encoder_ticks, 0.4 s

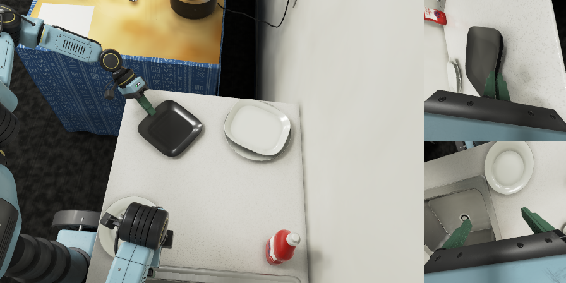R joints 99 10 -83 88 -81 98 -101, 421 18 1120, 0 0 -100, 0 100 0, 110. L joints 97 112 -122 109 127 -34 23, 326 483 936, 61 -43 -66, -55 37 -75, 4. Torso joints 326. Camera 505 -106 1924, 3 45 -89, 99 7 7
3178,2160,1099,3048,1125,3168,902,110,3152,3319,657,3294,3496,1662,2307,4,326

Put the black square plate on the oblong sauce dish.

3178,2160,1099,3049,1125,3168,902,110,3152,3323,664,3297,3495,1659,2309,0,326
